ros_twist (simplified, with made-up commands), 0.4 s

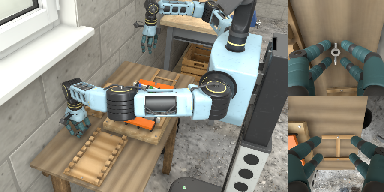R 484 -341 140, 0 0 -100, 0 -100 0, 50, tips 19 -34 131, 19 33 131, -19 33 131, -19 -34 131. L 587 218 -16, 1 0 -100, 100 -9 1, 16, tips 19 16 131, 19 -16 131, -19 -16 131, -19 16 131. Base. Camera 38 969 836, 27 -76 -59, -93 -36 4

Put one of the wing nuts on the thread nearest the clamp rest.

right_twist: {linear: {x: 0.000, y: 0.000, z: 0.000}, angular: {x: 0.00, y: 0.00, z: 0.00}}
right_gripper: {position: 0.051}
right_thumb: {thumb_x: 0.000, thumb_y: 0.000, thumb_z: 0.000}
right_index: {index_x: 0.000, index_y: 0.000, index_z: 0.000}
right_middle: {middle_x: 0.000, middle_y: 0.000, middle_z: 0.000}
right_ring: {ring_x: 0.000, ring_y: 0.000, ring_z: 0.000}
left_twist: {linear: {x: 0.000, y: 0.000, z: 0.000}, angular: {x: 0.00, y: 0.00, z: 0.00}}
left_gripper: {position: 0.006}
left_thumb: {thumb_x: 0.000, thumb_y: -0.011, thumb_z: 0.000}
left_index: {index_x: 0.000, index_y: 0.012, index_z: 0.000}
left_middle: {middle_x: 0.000, middle_y: 0.015, middle_z: 0.000}
left_ring: {ring_x: 0.000, ring_y: -0.015, ring_z: 0.000}
cmd_vel: {linear: {x: 0.000, y: 0.000}, angular: {z: 0.000}}
